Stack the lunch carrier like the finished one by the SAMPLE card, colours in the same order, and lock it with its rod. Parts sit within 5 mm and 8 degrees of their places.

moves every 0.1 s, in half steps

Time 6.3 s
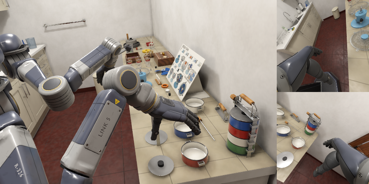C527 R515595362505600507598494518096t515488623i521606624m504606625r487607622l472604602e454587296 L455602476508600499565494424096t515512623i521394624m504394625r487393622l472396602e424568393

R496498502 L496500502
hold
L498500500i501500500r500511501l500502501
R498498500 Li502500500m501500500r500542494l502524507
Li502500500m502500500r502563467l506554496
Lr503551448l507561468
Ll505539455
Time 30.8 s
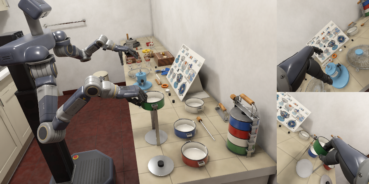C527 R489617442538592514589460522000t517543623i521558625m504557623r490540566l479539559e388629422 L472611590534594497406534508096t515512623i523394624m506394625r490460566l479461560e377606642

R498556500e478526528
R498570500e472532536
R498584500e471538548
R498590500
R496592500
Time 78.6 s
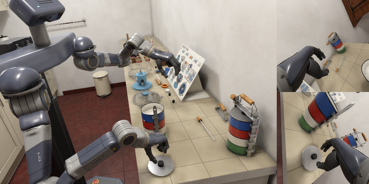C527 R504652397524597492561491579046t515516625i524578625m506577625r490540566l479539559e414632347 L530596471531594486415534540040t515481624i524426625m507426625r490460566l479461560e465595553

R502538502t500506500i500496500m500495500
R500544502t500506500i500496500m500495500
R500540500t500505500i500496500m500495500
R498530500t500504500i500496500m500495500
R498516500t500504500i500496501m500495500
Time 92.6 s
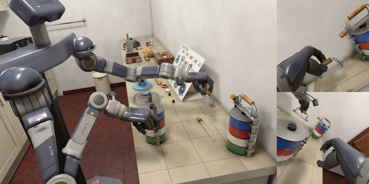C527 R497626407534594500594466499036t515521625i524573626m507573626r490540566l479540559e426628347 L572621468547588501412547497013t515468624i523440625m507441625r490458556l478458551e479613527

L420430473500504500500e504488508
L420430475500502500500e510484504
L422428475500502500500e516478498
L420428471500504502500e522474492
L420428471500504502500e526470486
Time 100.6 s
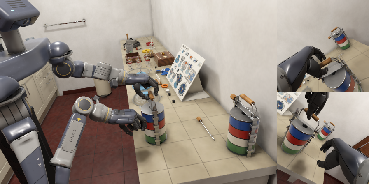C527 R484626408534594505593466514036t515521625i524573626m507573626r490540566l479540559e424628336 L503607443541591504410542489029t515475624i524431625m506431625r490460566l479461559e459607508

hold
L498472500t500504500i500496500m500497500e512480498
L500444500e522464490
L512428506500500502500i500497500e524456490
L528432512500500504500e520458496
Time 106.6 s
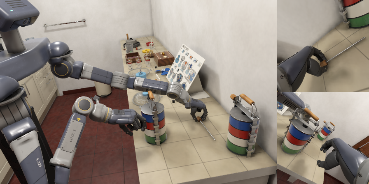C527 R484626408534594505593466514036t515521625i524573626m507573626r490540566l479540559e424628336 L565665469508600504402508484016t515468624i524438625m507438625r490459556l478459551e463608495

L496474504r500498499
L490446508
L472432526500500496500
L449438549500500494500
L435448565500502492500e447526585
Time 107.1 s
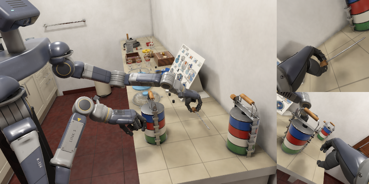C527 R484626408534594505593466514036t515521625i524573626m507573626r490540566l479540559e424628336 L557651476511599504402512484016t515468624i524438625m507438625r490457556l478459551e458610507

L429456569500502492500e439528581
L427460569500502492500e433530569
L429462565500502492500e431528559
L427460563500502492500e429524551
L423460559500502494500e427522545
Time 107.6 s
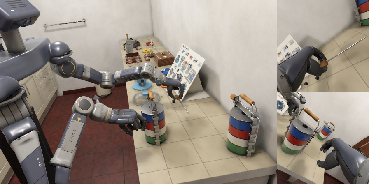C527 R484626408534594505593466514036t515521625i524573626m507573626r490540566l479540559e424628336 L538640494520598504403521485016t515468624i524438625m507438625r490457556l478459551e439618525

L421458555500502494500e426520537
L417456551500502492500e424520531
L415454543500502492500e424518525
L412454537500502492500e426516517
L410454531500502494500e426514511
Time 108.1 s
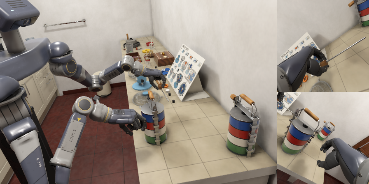C527 R484626408534594505593466514036t515521625i524573626m507573626r490540566l479540559e424628336 L515627507528596503405529487016t515468624i524438625m507438625r490457556l478459551e417624533

L410452525500502494500e428512509
L410452521502502492500
L416456515500502494500
L442470495500502496500
L470484476500502498500
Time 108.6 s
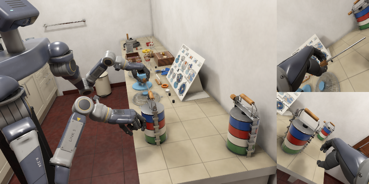C527 R484626408534594505593466514036t515521625i524573626m507573626r490540566l479540559e424628336 L495617509535594503407535488016t515468624i524438625m507438625r490457556l478459551e400627533

L490492478
hold
hold
hold
Lt502484495i498509497l501501502
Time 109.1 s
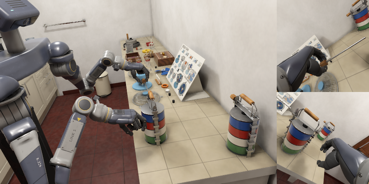C527 R484626408534594505593466514036t515521625i524573626m507573626r490540566l479540559e424628336 L495616508534594503407534489016t515468624i524438625m507438625r490457556l478459551e401627533

hold
hold
Ll501501501
hold
Ll501501501
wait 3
L502498488498504500500
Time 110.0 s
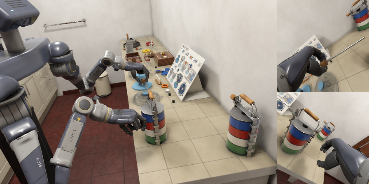C527 R484626408534594505593466514036t515521625i524573626m507573626r490540566l479540559e424628336 L495616507534594503407534489016t515468624i524438625m507438625r490457556l479461553e401627533

L504498478498508500500
L506498474e514496506
L504498474500504500500e514494506
L502498476e514496502
L500498476e516500500
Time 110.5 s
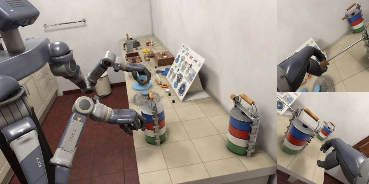C527 R484626408534594505593466514036t515521625i524573626m507573626r490540566l479540559e424628336 L497616501534594501406534493016t515468624i523438625m507438625r490457556l479461553e404626533

L502498466e524500500
L503498458
L503498452
L501498450
L501498452
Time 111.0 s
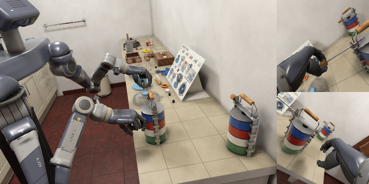C527 R484626408534594505593466514036t515521625i524573626m507573626r490540566l479540559e424628336 L498616488534594501406534493016t515468624i523438625m507438625r490457556l479461553e413626532

L501498458
L502500476
L500500492
hold
hold
L498498482
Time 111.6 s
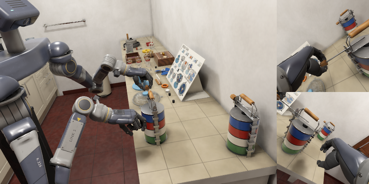C527 R484626408534594505593466514036t515521625i524573626m507573626r490540566l479540559e424628336 L499616484534594501406534493016t515468624i523438625m507438625r490457556l479461553e418626530

L499498462e534492494
L501498454e542490489
L501498458498498498500e540492485
L502498464e534492486
L500498470500500500500e530494486
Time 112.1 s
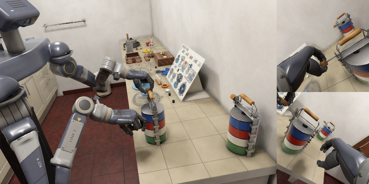C527 R484626408534594505593466514036t515521625i524573626m507573626r490540566l479540559e424628336 L500616473535594500407535491016t515468624i523438625m507438625r490457556l479461553e428624528

L500498474
L502498476
L502498478
L500498478
L500498478
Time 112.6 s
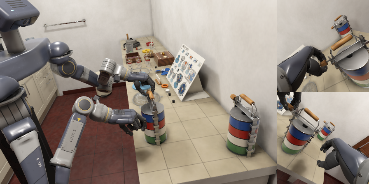C527 R484626408534594505593466514036t515521625i524573626m507573626r490540566l479540559e424628336 L500616467534594500406534492016t515468624i523438625m507438625r490457556l479461553e434623524

L500498480
L500500488
hold
hold
hold
Lt501492498i499505499m500505498l500501501
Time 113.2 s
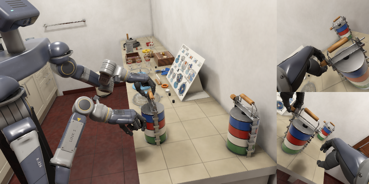C527 R484626408534594505593466514036t515521625i524573626m507573626r490540566l479540559e424628336 L501616464534594500406534492016t515468624i523438625m507438625r490457556l479461553e437623522

Lt501500500i500501500m500501500l500500501
Lt500501500i500498500m500498500l500499500
Lt500502500i500497500m500497500l500499500
Lt500503500i500496500m500496500
Lt500508500i500492500m500492500r500501502l501500501
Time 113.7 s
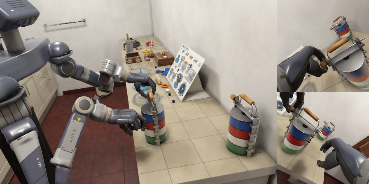C527 R484626408534594505593466514036t515521625i524573626m507573626r490540566l479540559e424628336 L501616464534594500406534492024t515472624i524434625m507434625r490457556l478460553e436623522

Lt500509500i500492500m500491500r500500504l500500503
Li500494500r500501504l500500503
Lr500502506l500500503
Li500499500r500502505
Lr500501504l500500502
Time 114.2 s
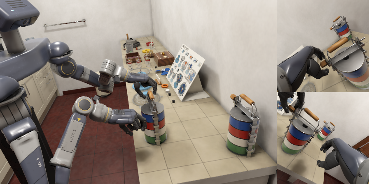C527 R484626408534594505593466514036t515521625i524573626m507573626r490540566l479540559e424628336 L501616464534594500406534492039t515480624i524426625m507426625r490460564l478460557e436623522

Lm499500500
L492484504r500500502l500500502
L484460512l501500501
L482446534e510472520
L487446564e489474538
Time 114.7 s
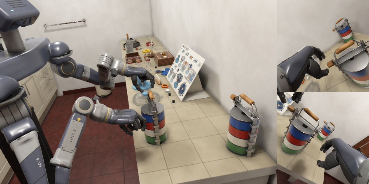C527 R484626408534594505593466514036t515521625i524573626m507573626r490540566l479540559e424628336 L498607470534594500406534492040t515480624i524426625m506426625r490460566l479460559e438619524

L491448584e471482544
L493450590e465484540
L497458580e466486534
L497468562
L497480538
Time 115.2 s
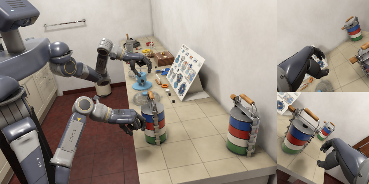C527 R484626408534594505593466514036t515521625i524573626m507573626r490540566l479540559e424628336 L497596491534594500406534492040t515480624i524426625m506426625r490460566l479460559e430615534

L498490514
hold
hold
hold
hold
L498510476t500496500i500504500m500504500
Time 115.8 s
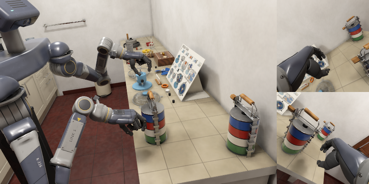C527 R484626408534594505593466514036t515521625i524573626m507573626r490540566l479540559e424628336 L497596491534594500406534492040t515480624i524426625m506426625r490460566l479460559e429615535

L499524452i500502500m500502500
L499532434t500498500i500502500m500503500
L499534424t500496499i500502499m500503499e534506470
L499536422t501489498i500506499m500506498r500500497l500500498e536504466
L501538426t500498500i500501500m500501500r499500500l500501500e532508464
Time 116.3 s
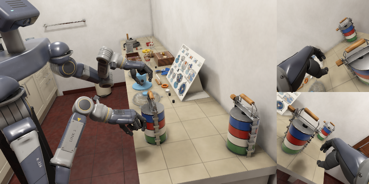C527 R484626408534594505593466514036t515521625i524573626m507573626r490540566l479540559e424628336 L498605474534594500406534492027t516473623i524431625m506431624r490460565l479460559e437617528

L505540442t500494499i500503500m500503499r500500499l500500499e518512470
L507542462t499506501i500497501m500497501r500500502l500500501
L508538480500500500500
L508530490r500500501
L506516496
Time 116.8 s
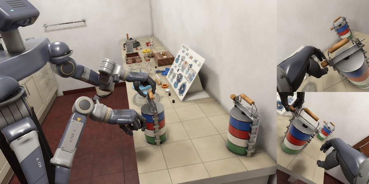C527 R484626408534594505593466514036t515521625i524573626m507573626r490540566l479540559e424628336 L500615464534594501406534492031t515476624i524430625m506430625r490460566l478461559e437622522

hold
hold
hold
Lt500496500i500505500m500505500
hold
Li500506500m500505500
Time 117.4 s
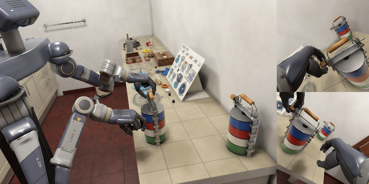C527 R484626408534594505593466514036t515521625i524573626m507573626r490540566l479540559e424628336 L501616464534594501406534492024t515473624i524434626m506434625r490460566l478461559e437622522

Lt500497500i500506500m500505500
Lt500497500i500506500m500505500
Lt500497500i500506500m500505500
Lt500501500i500501499m500505500
Lt500498500i500503499m500501500
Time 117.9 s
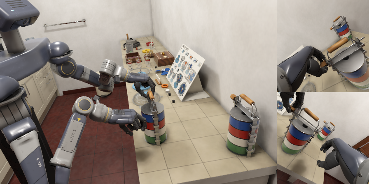C527 R484626408534594505593466514036t515521625i524573626m507573626r490540566l479540559e424628336 L501616464534594501406534492018t515472624i524439626m506440626r490460566l478461559e437622522

Lt501490498i499506498m500503498r500500498l500500499
Lt502482495i499509498m500506497r500500497l501500497
Lt502481494i498510497m500508496r500500497
Lt502481494i498511496m500509496r500500497
Lr500500497l501500498
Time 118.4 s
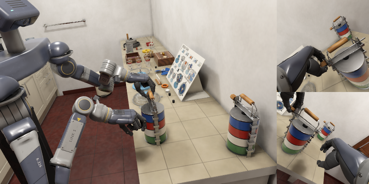C527 R484626408534594505593466514036t515521625i524573626m507573626r490540566l479540559e424628336 L501616464534594501406534492015t515470624i524440626m507440625r490460562l479461556e437622522

Lr500500497l500500498
Lr500500497l500500498
Lr500500497l500500498
L498500502
L496500504i498510497r500499498l500499498
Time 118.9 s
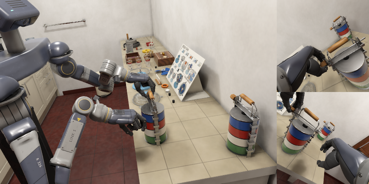C527 R484626408534594505593466514036t515521625i524573626m507573626r490540566l479540559e424628336 L501616464534594500406534492015t515470624i524440625m507440625r490460558l479460553e437622522

L496498506
hold
L498500504i498511496r499499499l500499499
hold
L498498502
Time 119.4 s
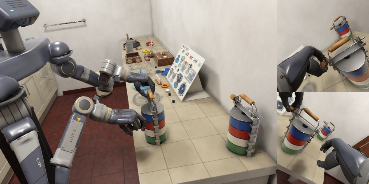C527 R484626408534594505593466514036t515521625i524573626m507573626r490540566l479540559e424628336 L500616465534594500406534492015t515470624i524440626m507440625r490459557l478459551e436622523

Lr500499499
hold
hold
Lt501486496i499508498m499506498
Lt500495499i500503499m500502499
Lt500501500i500499500m500499500
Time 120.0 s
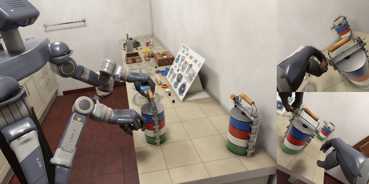C527 R484626408534594505593466514036t515521625i524573626m507573626r490540566l479540559e424628336 L500616465534594501406534492016t515471624i524440626m507440625r490458556l478459551e436622523

Lt500502500i500498500m500498500
Lt500503500i499497500m500497500
Lt500504500i500496500m500496500
Lt500510500i500488500m500488500r500500503l500500503
Lt500507500r500501504l500501503
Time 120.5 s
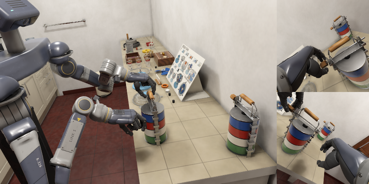C527 R484626408534594505593466514036t515521625i524573626m507573626r490540566l479540559e424628336 L500616465534594501406534492033t515478624i524430626m507431625r490458558l478459553e436622523

Lr500502507l501502506
hold
Lr500501504l500500503
Lr500500502l500500502
Lr500500502l500500502
hold
L496496500r500500501
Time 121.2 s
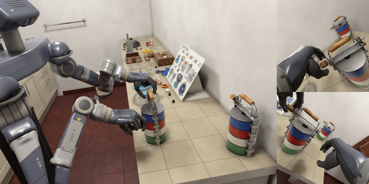C527 R484626408534594505593466514036t515521625i524573626m507573626r490540566l479540559e424628336 L500616465534594501406534492040t515481624i524426626m507426625r490460565l478461559e436622523

L488476508
L478452518
L473440538e510468524
L471438560
L469440574
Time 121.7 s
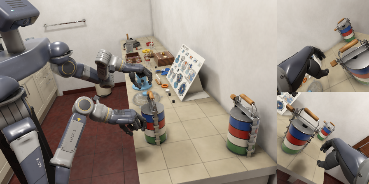C527 R484626408534594505593466514036t515521625i524573626m507573626r490540566l479540559e424628336 L495604474535594501406534492040t515481624i524426626m507426625r490460566l478461559e437617528

L471446574
L477456560
L483468542
L490482522
hold
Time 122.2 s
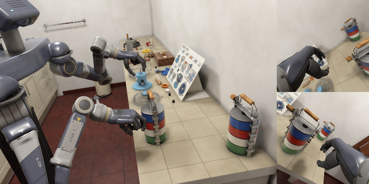C527 R484626408534594505593466514036t515521625i524573626m507573626r490540566l479540559e424628336 L490593488534594500406534492040t515481624i524426626m507426625r490460566l478461559e432613534

hold
hold
L498498498
hold
hold
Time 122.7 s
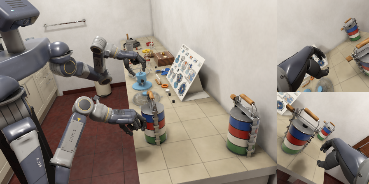C527 R484626408534594505593466514036t515521625i524573626m507573626r490540566l479540559e424628336 L490593488534594501406534492040t515481624i524426626m507426625r490460566l478461559e432613534

hold
hold
hold
hold
hold
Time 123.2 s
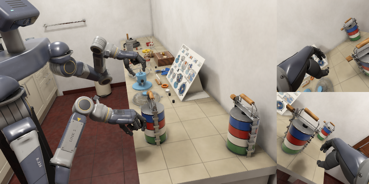C527 R484626408534594505593466514036t515521625i524573626m507573626r490540566l479540559e424628336 L490593488534594501406534492040t515481624i524426626m507426625r490460566l478461559e432613534

done
